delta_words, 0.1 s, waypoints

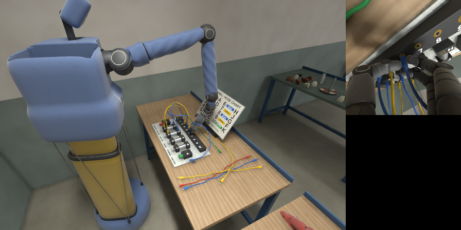R 127 931 1120, -56 82 -9, -25 -26 -93, 1, tips 0 -15 159, 15 14 162, -15 4 157. Base. Camera 1847, -1 57 82, 100 2 0

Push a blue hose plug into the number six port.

R left 1 down 2 near 1 tipleft 1 close 1t500511494i500487493m500498499 B500500499
